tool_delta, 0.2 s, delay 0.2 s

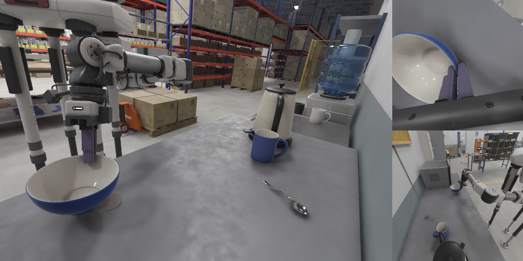R -221 230 375, 5 96 -29, -15 30 94, 4. Camera 321, 3 37 93, 100 -8 0

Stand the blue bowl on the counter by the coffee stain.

R510488531501501506496
